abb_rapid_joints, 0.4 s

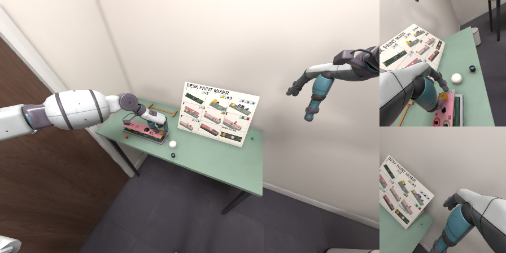R joints 78 67 -35 128 -116 92 -132, 616 -319 369, 0 0 -100, 100 0 0, 119, tips 21 -14 152, 30 130 154, 6 130 155. L joints 92 65 -88 105 100 -45 -43, 641 260 67, 2 1 -100, -31 95 0, 4, tips 8 -41 153, 37 -76 154, 9 -56 87. Torso joints 483. Base. Head 9 48. Camera 193 12 645, 66 11 -74, 16 -99 0
T_ROB_R: MoveAbsJ [78.1,67.0,-34.6,127.7,-116.0,92.4,-132.4], vmax, fine, tool0;
T_ROB_R: g_MoveTo 119.0;
T_ROB_R: Set_thumb [21.3,-13.6,151.9];
T_ROB_R: Set_index [30.0,129.6,153.6];
T_ROB_R: Set_middle [5.7,130.3,154.5];
T_ROB_L: MoveAbsJ [91.6,65.2,-88.0,105.2,100.4,-44.9,-42.9], vmax, fine, tool0;
T_ROB_L: g_MoveTo 4.2;
T_ROB_L: Set_thumb [8.2,-41.4,153.3];
T_ROB_L: Set_index [37.1,-76.1,154.0];
T_ROB_L: Set_middle [8.7,-55.9,87.2];
Set_torso [482.5];
Set_base [0.0,0.0,0.0];
Set_head [9.0,47.7];

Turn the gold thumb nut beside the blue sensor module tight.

T_ROB_L: Set_thumb [23.8,-43.4,152.2];
T_ROB_L: Set_index [24.6,-72.8,152.9];
T_ROB_L: Set_middle [8.7,-55.9,86.9];
Set_base [-0.1,0.0,0.0];
Set_head [8.9,47.7];
